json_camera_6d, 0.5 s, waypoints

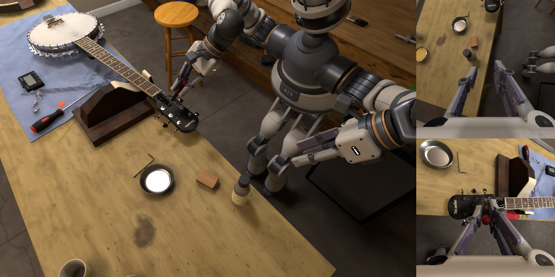R -81 -151 735, -59 56 58, -63 -77 11, 13. L 208 34 525, -51 30 81, 61 -53 59, 35. Camera 670, 0 -58 -81
{"right": {"position": [-0.081, -0.151, 0.735], "rotation": [-0.506, 0.297, -0.810, -0.628, -0.770, 0.110], "gripper": 0.013}, "left": {"position": [0.208, 0.034, 0.525], "rotation": [-0.606, -0.791, -0.087, 0.611, -0.533, 0.585], "gripper": 0.035}}

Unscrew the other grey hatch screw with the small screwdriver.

{"right": {"position": [-0.080, -0.148, 0.734], "rotation": [-0.509, 0.302, -0.806, -0.610, -0.787, 0.091], "gripper": 0.000}, "left": {"position": [0.208, 0.034, 0.525], "rotation": [-0.606, -0.791, -0.087, 0.611, -0.533, 0.585], "gripper": 0.035}}
